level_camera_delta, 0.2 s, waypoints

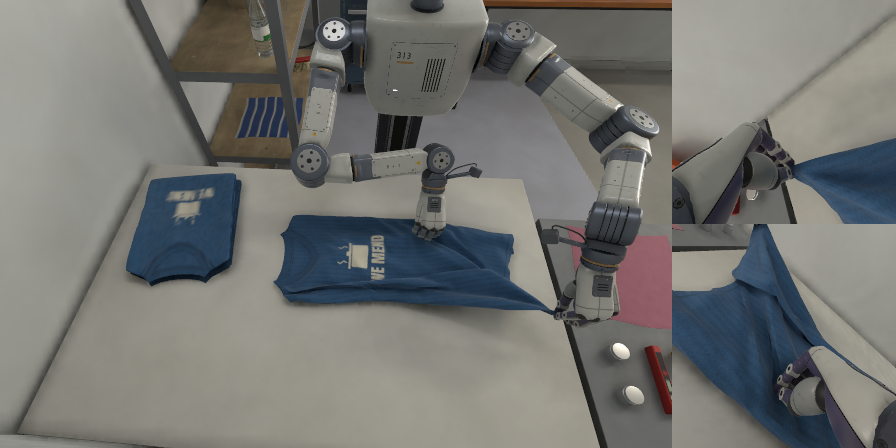R 249 823 492, 1 100 0, -8 0 -100, 0, tips 13 48 122, 22 50 125, 3 47 124, -12 46 122, -28 49 109. L 464 713 224, 0 100 0, 7 0 100, 0, tips 15 -39 126, 22 -52 126, 3 -49 126, -12 -47 122, -28 -49 109. Base. Camera 1641, -2 84 54, 100 2 0

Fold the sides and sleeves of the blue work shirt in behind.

R500506502501500500500t507530481i497479489m502490494r500500500l500500500 L500503494t501491497i500506498m501504498l500500500 B500500500
